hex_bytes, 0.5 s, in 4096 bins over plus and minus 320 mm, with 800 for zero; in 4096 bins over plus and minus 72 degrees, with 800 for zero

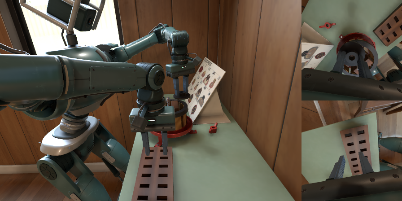R -15 312 404, 0 100 1, -100 0 8, 37. L 104 261 708, 1 100 -2, -90 0 -43, 31. Base. Camera 480, -4 38 93, 100 10 0

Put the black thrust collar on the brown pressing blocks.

800800800800800800A966CC8D67FE800800800DA1800800800
